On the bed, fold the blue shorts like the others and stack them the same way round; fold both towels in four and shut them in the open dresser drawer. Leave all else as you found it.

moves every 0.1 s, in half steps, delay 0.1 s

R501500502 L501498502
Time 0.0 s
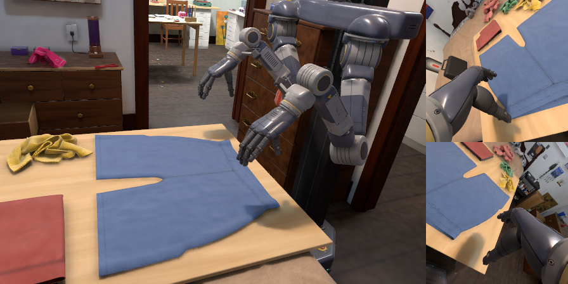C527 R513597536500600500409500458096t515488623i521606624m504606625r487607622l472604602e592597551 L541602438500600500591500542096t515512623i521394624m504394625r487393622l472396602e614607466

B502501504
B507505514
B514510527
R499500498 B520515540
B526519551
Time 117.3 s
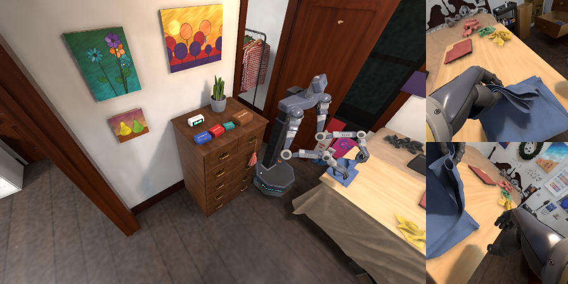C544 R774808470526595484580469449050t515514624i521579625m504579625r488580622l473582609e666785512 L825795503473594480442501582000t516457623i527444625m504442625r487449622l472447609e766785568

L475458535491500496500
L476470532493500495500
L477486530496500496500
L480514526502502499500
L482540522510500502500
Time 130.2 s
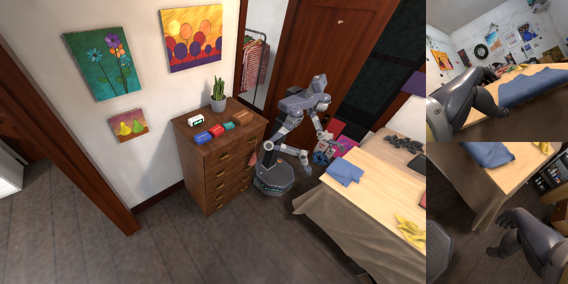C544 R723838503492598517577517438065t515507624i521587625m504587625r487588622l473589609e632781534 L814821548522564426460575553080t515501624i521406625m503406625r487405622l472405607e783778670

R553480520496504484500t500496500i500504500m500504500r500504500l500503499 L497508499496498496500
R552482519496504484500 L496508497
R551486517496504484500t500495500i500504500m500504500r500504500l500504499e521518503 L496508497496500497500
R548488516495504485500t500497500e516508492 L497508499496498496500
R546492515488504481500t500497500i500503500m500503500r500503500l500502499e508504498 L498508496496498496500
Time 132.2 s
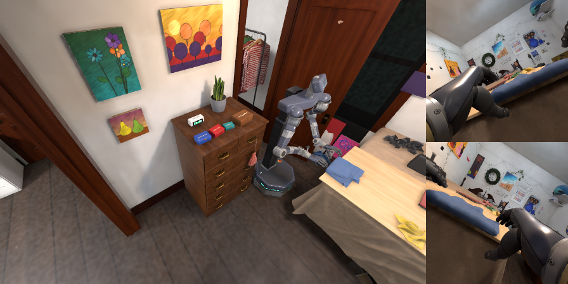C544 R768831517561565455543425450081t515499624i521594625m504595625r487595622l472594607e658792525 L813831543533552421468585542080t515501624i521406625m503406625r487405622l472405607e783787659

R518502500486504485500 L500508496
R517502498487504487500 L502506495
R517506494491502491500 L502506495
R517512489496500496500 L501506497
R518516486 L499504498
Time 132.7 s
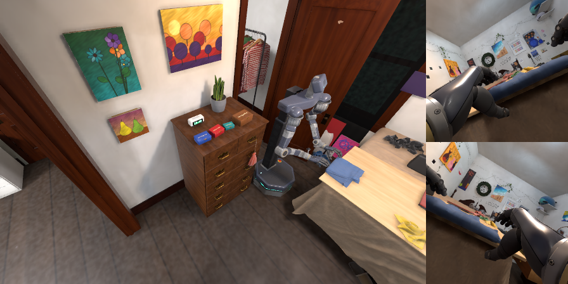C544 R774832515566552446532415458081t515499624i521594625m504595625r487595622l472594607e665796530 L814834541533552421468585542080t515501624i521406625m503406625r487405622l472405607e783789657

R516518487 L499504498
R508510494
hold
hold
R506500490t500501500i500498500r500498500l499500500 L507500492i500501500r500502500l500501500
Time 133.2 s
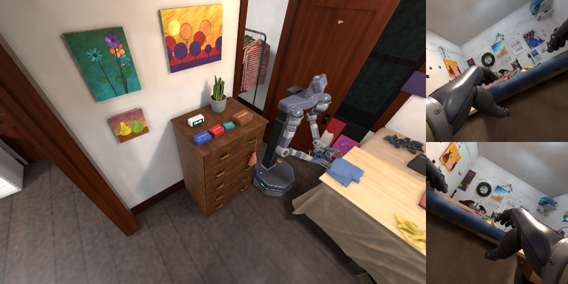C544 R777835513567552446532415458081t515499624i521594625m504595625r487595622l472594607e667797532 L814835541533552421468585542080t515501624i521406625m503406625r487405622l472405607e783789657

R515500481t500507501i499495501m500498500r500496500l500499501 L518502482t500494501i500504501m501502500r500503500l500502501
R518500482t500504500i500497500m500496500r500497500e508506516 L521502480t500497500i500503500m501503500l500502501
R513500482t500508500i500495500m500497500r500496500l500498501 L520500481t500493501i500504501m500502500r500503500l500503501
R512500483t500500499i500498500m500497500 L517500485t501482500i500510500m500505500
R510500488t500507500i500495500m500497500r500497500l500497501 L514498488501498497500t500498500i500503500r500504500l500503501
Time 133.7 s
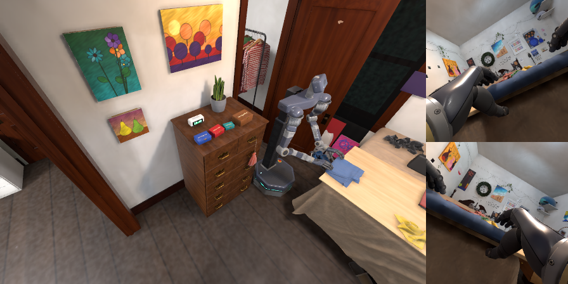C544 R781835508566552446532415458069t515506625i521589625m504591625r487590622l472592608e669798535 L819835536533552421468585542070t515495625i521410626m504408625r487409622l473408608e784791652

R507498492502502499500t501516499i500491500m500493500r500498500 L511500490t500502499
R504500496t500503500i500499500m500499500 L505500493
R501500497t500494500i500503500m500499500 Lt500503499
Rt500489500m500501500
Rt500494500 L498498501
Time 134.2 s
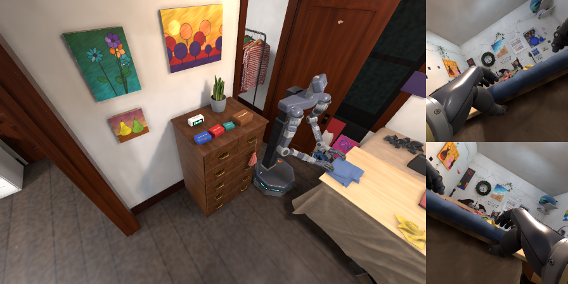C544 R783835506566552446532416457063t515509624i521586625m504587625r487588622l472590609e670799536 L821835534534552422468585543066t515493624i521413626m504412625r487412622l473410609e783792650

Rt500501500r500497500l500498500 Lt500498500i500503500m500503500r500502500l500502500
Rt500508500i500497500m500498500 Lt500493500i500502500m500502500
Rt500503500i500498500m500497500 Lt500498500m500502500r500502500
R498498501t500508500i500495500m500497500 Lt500492500i500503500m500502500
Rt500501500i500497500m500496500r500497500l500497500 L499498503t500499500m500504500r500503500l500503500
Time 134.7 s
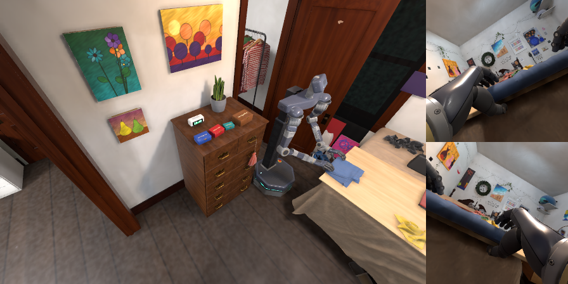C544 R783835506566552446532415457058t515511624i521584625m504585625r488585622l472588609e670799536 L821835534534552422468585542059t515489624i521415626m504415625r487414622l473413609e783792650

R496496502t500505500i500497500m500499500 L497496504t500496500i500501500m500501500
R497496504t500511499i500495500m500497500r500494500l500494500 Lt500490499i500505499m500504499r500506500l500506500
R497494504t501521497i500489499m500494499r500497500l500497500 L496496502t500498500i500501500m500501500r500506500l500505500
Rr500495500l500496500 L497494504t500490499i500506500m500505500r500506500l500505500
R497494499t501512498i500493499m500494499r500494500l500494500 L497494504t500496500i500504500r500505500l500504500
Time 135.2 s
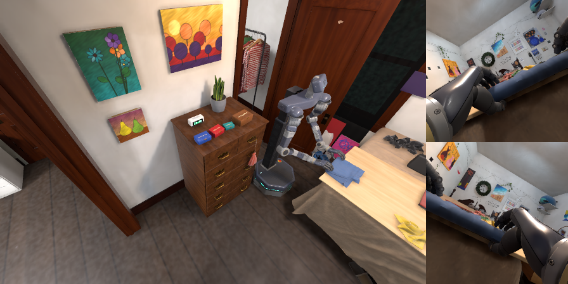C544 R782835507566553446532416457041t516521624i521575625m504579625r488580622l472582609e669798536 L821835535534552422468585542048t515482624i521419625m504418625r487421622l473420609e783792651

R496490500t499496501i500501501m500498501r500496500l500496500 L497496504t500494500i500505500m500504500l500504500
R496488502t500502500i500501501m500501501r500494500l500494500 L496494502i500504500m500504500r500504500l500504500
R496490502t500512498i500496500m500499500r500495500l500495500 L496494502t500496500i500504500m500504500r500504500l500504500
R497496504t500509499i500496500m500499500 L497494504t500495499i500504499m500504499r500505500l500504500
Rt500507499i500497500m500498500r500497500l500497500 L497496504t500494499i500504500m500504500r500504500l500504500
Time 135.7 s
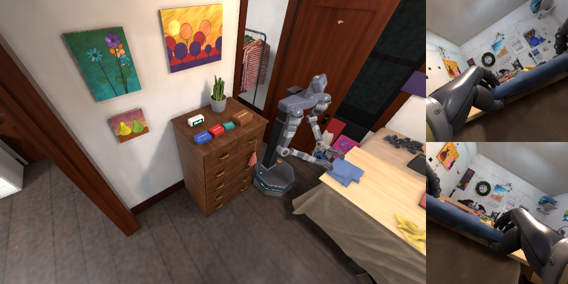C544 R782833507566552446532415457033t516524624i521569625m504576625r488571622l472573609e669798535 L821833535534552422468585542033t515475624i521427625m504426625r487428622l473427609e783791652

R497498499t500506499i500498500m500498500r500497500l500497500 Lt500494499i500504500m500504500r500503500l500503500
Rm500498500r500497500 Lt500494499i500504500r500503500l500503500
Rt500506499i500498500m500498500l500498500 Lt500493498i500505499m500504499r500503500l500503500
Ri500498500m500498500r500498500 Lt501493498i500505499m500504499r500504500l500503500
R500498500t500507499l501498500 L498498501t500497500i500502500m500503500l500503500
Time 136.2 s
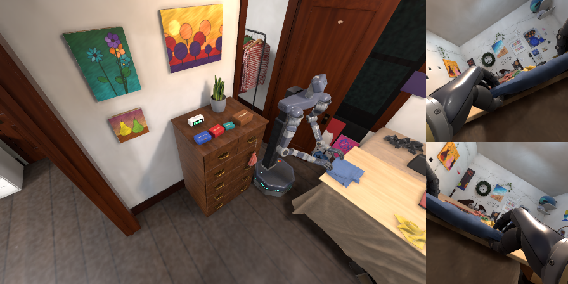C544 R782833507566552446532416457030t516525624i521567625m504573625r488567622l472569609e668798535 L821833536534552422468585542020t515467622i521433625m504431624r487433622l473431609e783791652

Ri500498500m500498500r500498500 Lt500498500i500501500
Rl500498500 Lt500493499i500504499m500503500r500502500l500502500
Rt500508499i500498500m500498500r500498500 Lt501491497i500506498m500504499r500502500l500502500
R501500497l500498500 L498500501t501490497i500506499m500504499r500503500l500503500
Rt500509498i500498499r500498500 Lt501491497i500506499m500504499
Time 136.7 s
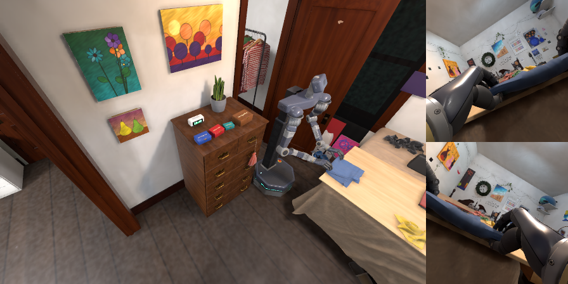C544 R782833508566552446532416457026t515526625i521564625m504570625r488565622l472567609e669798535 L820833536534552422468585542008t516460621i521438624m504436624r487437622l473435609e783791652

R502502495i500498499m500498500l500498500 L498502501t501491497i500506498r500502500
R503502492 Lt501490496i500507498m500504499r500502500l500502500
R503502492r500499500 L500502500t501488496i499508498m500504499r500503500
R502502490 L500502500t501487495i499509498m500504499
R504504489 Lt501486495i499510497m500505499l500501500
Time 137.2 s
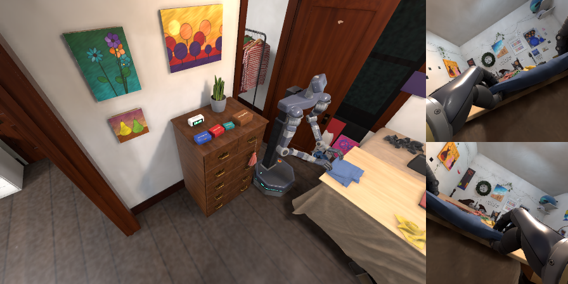C544 R782833508566553447532416457023t514527624i521563624m504568625r488563622l472565609e669798535 L820834536534552422468585542005t516458621i521438625m504438624r487439622l473438609e783792652

Lt502485493i500512496m500506498r500502499l500502500
Lt502483493m500506498r500503499
Lt502482492i500513496m500507498l500502500
Lt502481491i499514495
Lt502480490i499515495m500507497
Lt503478490i499516495m500508497r500503500l500501500
Lt503477489i500516494
Lt503476488i500517494m501509497l500501500
Lt503474487i499519493r501503499l500502500
Lt503473486m501510496
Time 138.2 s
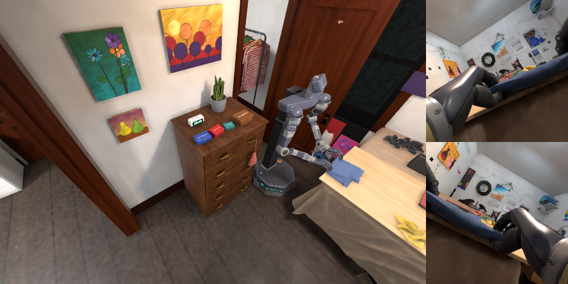C544 R782834508566553447532416457023t514527624i521563624m504568625r488563622l472565609e669798536 L820834536534552422468585542003t516458622i521439625m504440625r487442622l473442609e783792652

Li498520492
Lt503473486r500503499
hold
Lm500510496
L502502499r500503499
Lt504472485
L501502497i501521492l500501500
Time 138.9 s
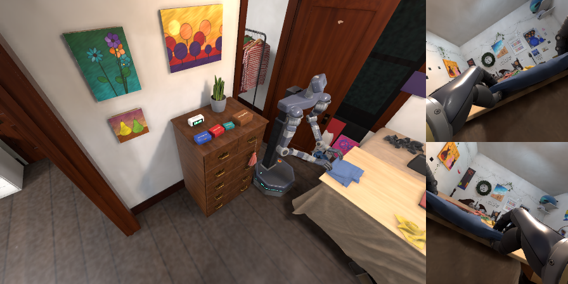C544 R782834508566553447532416457023t514527624i521563624m504568625r488563622l472565609e669798535 L820834536534552421468585542003t515457622i518438625m504440625r487443622l473444609e783792652

hold
Lm501510495
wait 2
R504494487 L502492499
R504486487 L504484498e508494507
R506476486 L504476496
R506468486496500497500 L504472496
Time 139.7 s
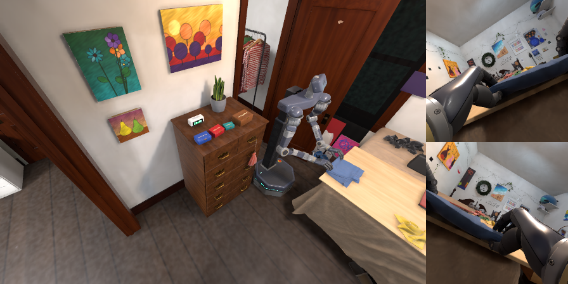C544 R783831507566554447533416456031t514519625i521562624m504568625r488563622l472565609e668798535 L821831535534552422468585543003t516457622i518438626m504441625r487444622l473444609e784791653

R504462487 L504466496
R504466496t501509498i500499500e493500499 L503464496
R502464499t500505499i500498500e492500502 L501464497
R500466500t500506499m500499500 L502466499
R499472498t501506499i500497500m500498500r500499500l500499500 L502472499
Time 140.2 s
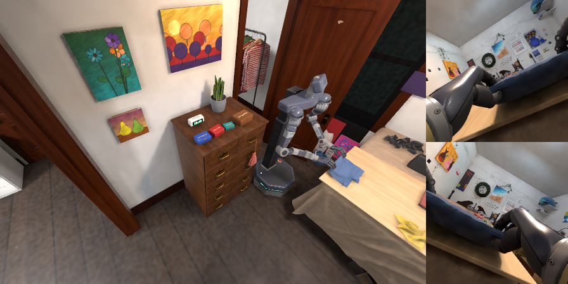C544 R784821505566552446532415457015t515535623i521562625m504568625r488563622l472565609e666797534 L822822533534552422468585543002t516457622i518438626m504441625r487444622l473444609e783790655

R501480497t501507498i500496499m500497499 L502478499
R500488500t501508497i500494498m500497499r500498500l500498500
Rt501509497i499494498r500498500 L498494501
Rt501510497i499494498m500498500 L498498501
Ri499493498
Rt501511497i500492498m500498500
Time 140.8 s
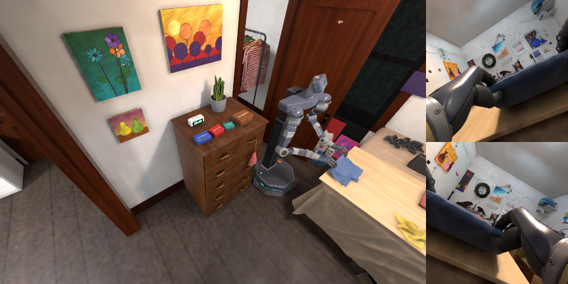C544 R784819504566552446532415458010t516538622i521561624m504565624r488561622l472563609e666797533 L823819533534552422468585543002t516457622i518438626m504441625r487444622l473444609e782790656

Rt501512496i500491498m500497499r500498500l500499500
Rt501514495i500490497 L496498502
Rt501515494i500489496m500496499l500498500 L495496503
Rt501516494i499488496r500498499
R496500502t501516493i499488496m500496499
Rt501517493i499487496
Rt501518492i500486495m501495498l501499500
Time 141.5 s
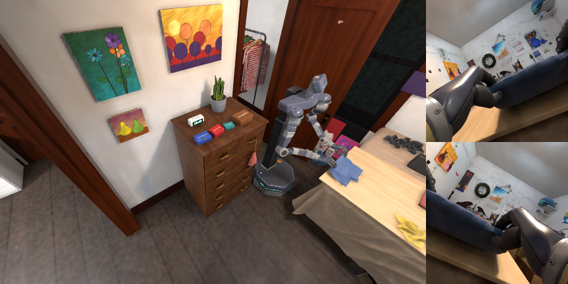C544 R784819504566552446532415458006t516540622i521561625m504562624r487559621l472560609e666797533 L822819533534552422468585543002t516457622i518438626m504441625r487444622l473444609e782790656

Rt501519492i500485495
Rt502520491r500498500
R498498501t502521490i499484494m500495498l500499500
Rt502523489m500494498
R498496501i498483493
R501490497t502524488i498482493m500493498 L501490497500498500500
R504484494503500501500t502526487i498481492l500499500 L504482494500496500500
R504478494i499480492m500493497r500498500 L505478493501496502500
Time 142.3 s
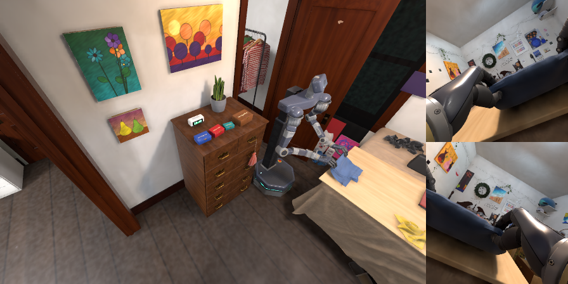C544 R785818504566552446532415457005t517541622i521561625m504561624r487558622l473559609e666797533 L823818533535552422468585542002t516457622i518438626m504441625r487444622l473444609e782790656

R504474491504500503500t502528486i499479492m500492497 L505474493502498504500
R506472490t503528485 L504470491504498503500
R506468490504500503500l500499500 L506468490504498503500
R506466490504500503500t502528485i499478491m501491497r500498500e503506519 L508466489504498503500
R507464487504500503500e506508521 L507464487504496503500
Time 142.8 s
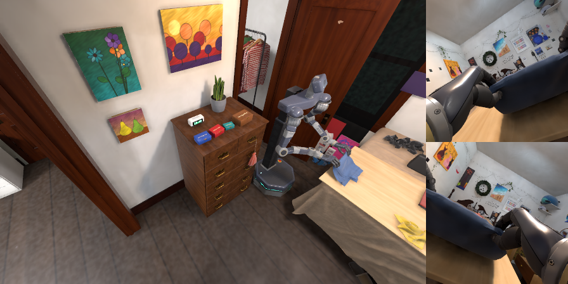C544 R787810500565556448534418454004t517542622i521561626m504561624r487556622l472557609e666798536 L825810529535556425464582544002t516457622i518438626m504441625r487444622l473444609e775793653

R509460487504500504500 L507462487504496503500
R509458487504500504500t502529485i498477491 L509460487502496504500
R505464488504500503500l500499500 L507464487502496504500
R504470491504500503500 L504470491504496503500
R504472491503500501500m500490496r500498499 L503472492
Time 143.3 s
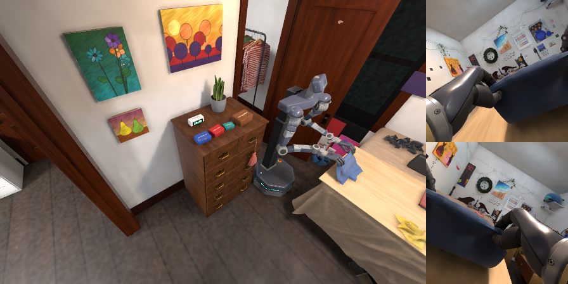C544 R790800497562561451537422450004t517542622i520561626m504561625r487556622l472556609e669800540 L827801526536559428460579545002t516457622i518438626m504441625r487444622l473444609e762798643

R504472491503500501500 L504468491503498501500
R506468490504500503500 L506468490504496503500
R506466490504500503500t503529484i500476490 L511464490504496503500
R507462487505500502500 L512460487506498504500
R509454482506500504500l500499500 L512452483507498505500
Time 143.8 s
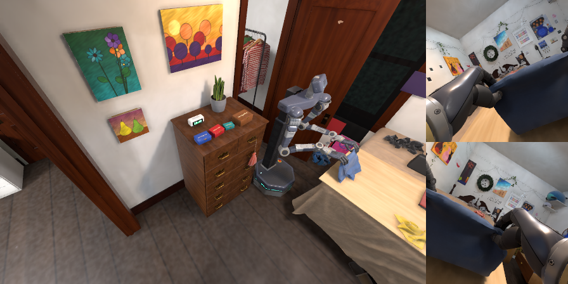C544 R792792494561564453539425447003t519542622i525560626m504560625r487555622l472556609e673798534 L829792522536563431457577548002t516457622i518438626m504441625r487444622l473444609e755801630

R510446479504502504500r501498500 L513446482508498507500
R510442479504502504500t501530484 L512442480508500507500
R508444480506500504500 L512442478507502505500
R505444479506500504500 L510444479507504505500
R502446481507502505500e524464445 L504448482507506505500
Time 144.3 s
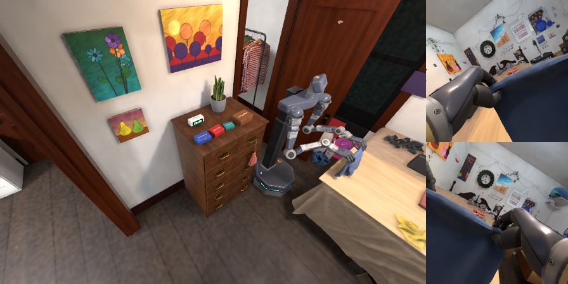C544 R795778487558569457542430443003t519542623i526559626m504560625r488554622l472555609e681791518 L833777516531570436453570554002t516457622i518438626m504441625r487444622l473444609e768803616

R497450486507502505500e520466452 L500452487507506505500
R492456488504500504500e513472464 L494454488504506504500
R487460491504500504500e508476471 L489458488504506504500
R481462489505502502500e503478476 L484462486504504504500
R477466485505502502500 L478464484503504505500m500510496
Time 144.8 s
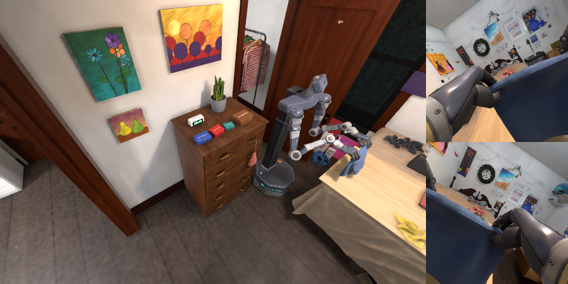C544 R792766484554574461544435438003t519542623i526559626m504560625r488554622l472555609e684783508 L831766512524575439453564560002t516457622i518438626m504441625r487444622l473444609e779801606

R472468480504502504500 L475468481502506504500
R471470479504502504500 L473470478504506503500
R469472480504502503500 L472472476504504503500r500502500
R469474478504502503500 L470474477502504504500
R469478480504502503500 L469478480502504504500m501510495
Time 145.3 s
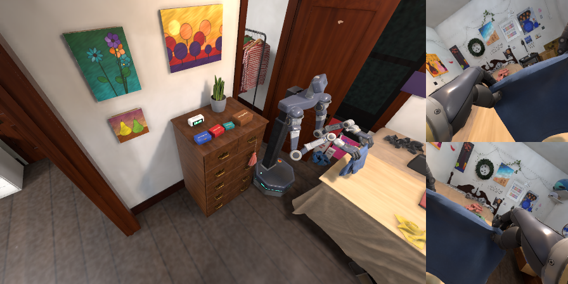C544 R786759479551577463545439435003t519542623i526559626m504560625r488554622l472555609e682780504 L825759506519578440454561564002t516457622i518438626m503441625r487445622l473444609e784798598

R469480480504502503500 L471480479501504502500
R470484481 L474482480501504502500i502522492
R471484483501502502500e481488489 L473484482502504504500
R475486486503502501500 L477486485
R478488488504500503500 L480490488503502501500t502471485m501511496r501502499l500501500
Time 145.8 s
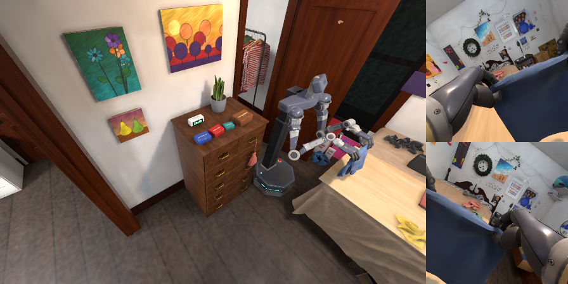C544 R777755472549580464545442432003t519542623i526559626m504560625r488554622l472555609e677777501 L817755500515579441454559567002t518458622i523439626m504441625r487445622l473444609e788794590

R485492492 L485492492i497521491
L492494497
Lt502470484i498522491r500503499
R499498503
Ll500501500
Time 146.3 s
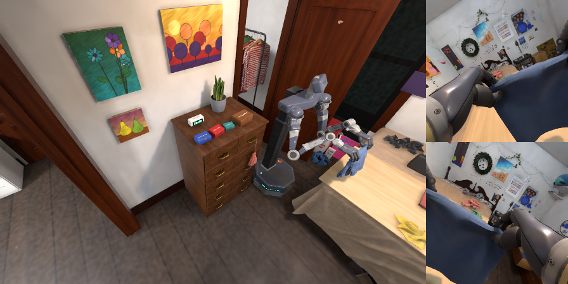C544 R775754471548580465546443432003t519542623i526559626m504560625r488554622l472555609e676776501 L815754498514580442455558568002t518457623i523439626m504441626r487446622l473445609e788793588

Lm500511495
hold
L500498504
hold
hold
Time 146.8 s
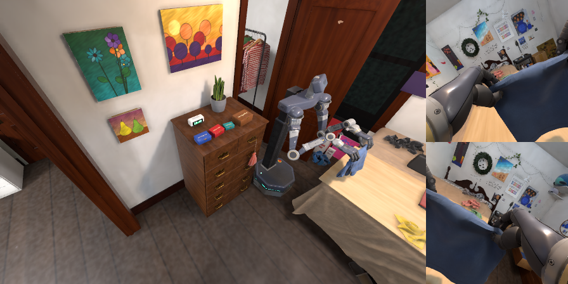C544 R775754471548580465546443432003t519542623i526559626m504560625r488554622l472555609e676776501 L815754498514580442455558568002t518457623i524439626m503442626r487446622l473446609e788793588

hold
hold
hold
hold
hold
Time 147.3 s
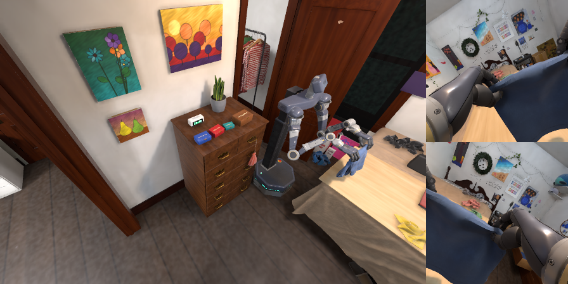C544 R775754471548580465546443432003t519542623i526559626m504560625r488554622l472555609e676776501 L815754498514580442455558568002t518457623i524439626m503442626r487446622l473446609e788793588

hold
B502498504
B508491516
B516482533
B524473548
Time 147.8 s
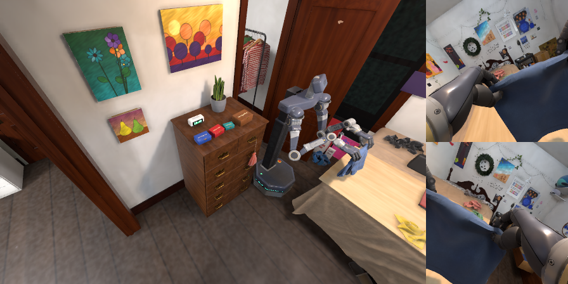C544 R781753471550580467549443434003t519542623i526559626m504560625r488554622l472555609e680776494 L819753500517580442451558565002t518457623i524439626m503442626r487446622l473446609e787793587

B529467558
B533464563
B533465564
B531467561
L500496509498500501500 B526472552
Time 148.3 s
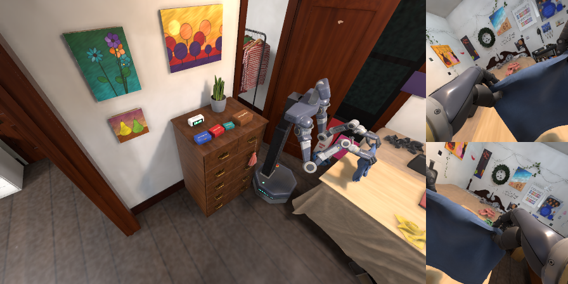C544 R806754463556580480563443447003t519542623i526559626m504560625r488554622l472555609e702776464 L836754501530580448437558552002t518457623i524439626m503442626r487446622l473446609e785793580

B519479539
B511488523
L497496508
hold
hold
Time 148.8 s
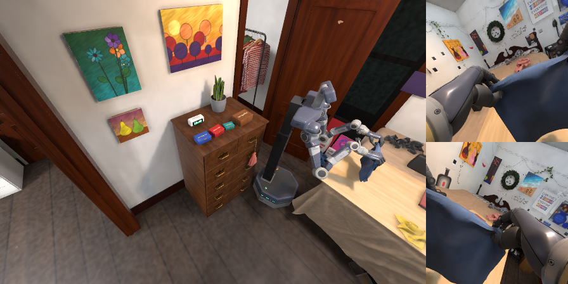C544 R814754464557580484567443453003t519542623i526559626m504560625r488554622l472555609e711776456 L842754504534580450433558547002t518457623i524439626m503442626r487446622l473446609e785793578

hold
hold
hold
hold
hold
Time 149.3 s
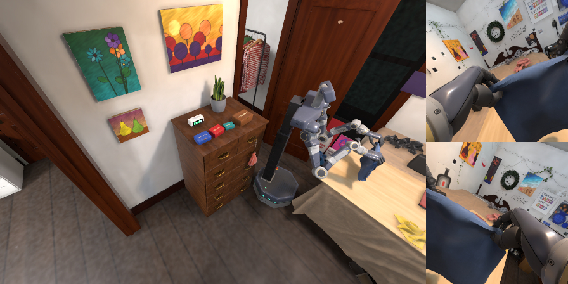C544 R815754464557580484567443452003t519542623i526559626m504560625r488554622l472555609e711776456 L842754503534580450433558547002t518457623i524439626m503442626r487446622l473446609e785793578

R497498504 L497498504
hold
hold
hold
hold
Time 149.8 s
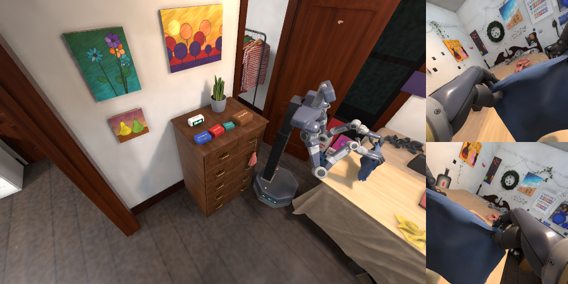C544 R815754464557580484567443452003t519542623i526559626m504560625r488554622l472555609e711776456 L842754503534580450433558547002t518457623i524439626m503442626r487446622l473446609e785793578

hold
hold
hold
hold
hold
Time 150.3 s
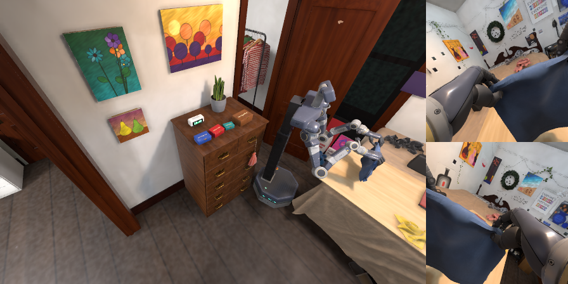C544 R815754464557580484567443452003t519542623i526559626m504560625r488554622l472555609e711776456 L842754503534580450433558547002t518457623i524439626m503442626r487446622l473446609e785793578

hold
hold
hold
hold
hold
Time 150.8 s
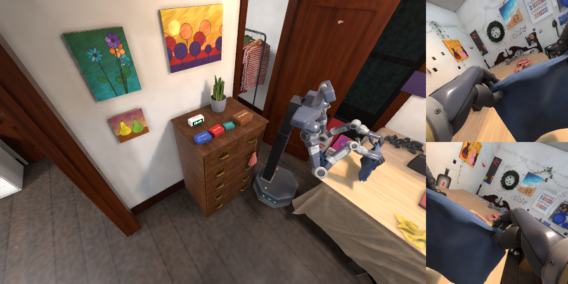C544 R815754464557580484567443452003t519542623i526559626m504560625r488554622l472555609e711776456 L842754503534580450433558547002t518457623i524439626m503442626r487446622l473446609e785793578

hold
hold
hold
hold
hold
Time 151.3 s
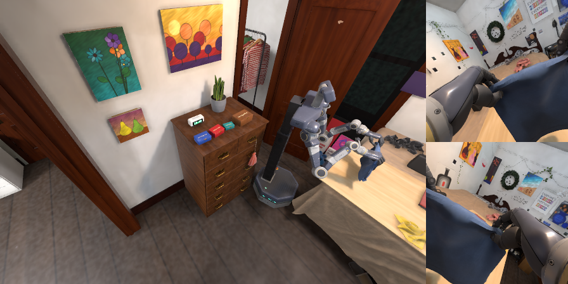C544 R815754464557580484567443452003t519542623i526559626m504560625r488554622l472555609e711776456 L842754503534580450433558547002t518457623i524439626m503442626r487446622l473446609e785793578

hold
B500498500
B500496500
B500495500
B500493500
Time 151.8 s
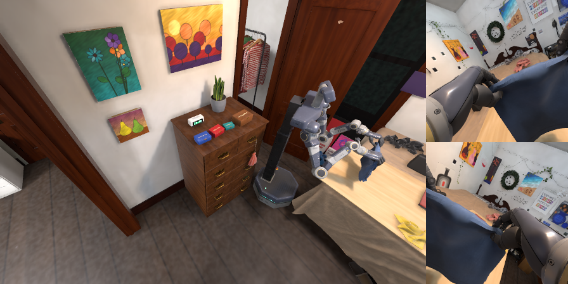C544 R814754463557580484567443452003t519542623i526559626m504560625r488554622l472555609e710776455 L841754502534580450433558547002t518457623i524439626m503442626r487446622l473446609e784793577

B500491499
B500491499
B500491500
B499490500
B499490500
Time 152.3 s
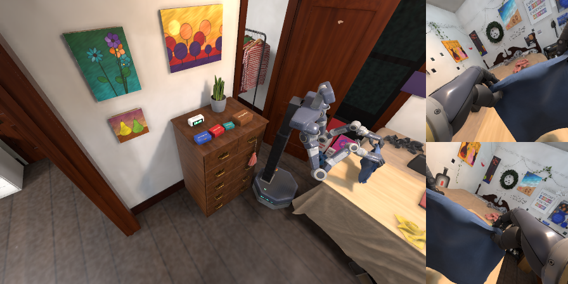C544 R811754458557580484567443452003t519542623i526559626m504560625r488554622l472555609e707776451 L838754498534580450433558547002t518457623i524439626m503442626r487446622l473446609e781793573

B500491500
B500492500
B500494500
B500495500
hold
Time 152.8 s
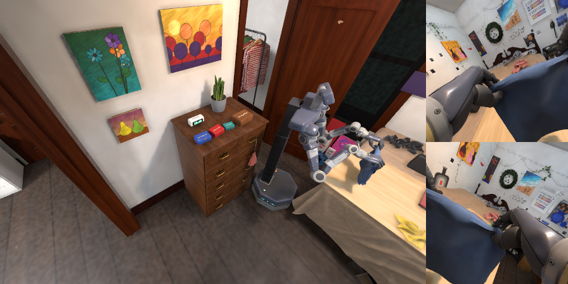C544 R808754455557580484567443452003t519542623i526559626m504560625r488554622l472555609e705776448 L836754495534580450433558547002t518457623i524439626m503442626r487446622l473446609e779793569

hold
hold
hold
hold
hold
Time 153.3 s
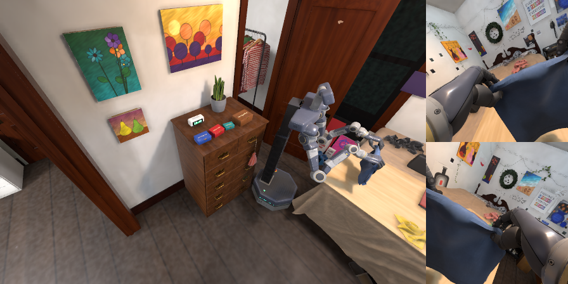C544 R808754455557580484567443452003t519542623i526559626m504560625r488554622l472555609e704776448 L836754495534580450433558547002t518457623i524439626m503442626r487446622l473446609e778793569

hold
hold
hold
hold
hold
hold
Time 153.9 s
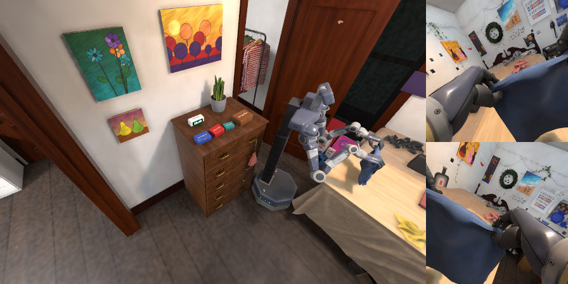C544 R808754455557580484567443452003t519542623i526559626m504560625r488554622l472555609e704776448 L836754495534580450433558547002t518457623i524439626m503442626r487446622l473446609e778793569

hold
hold
hold
hold
hold
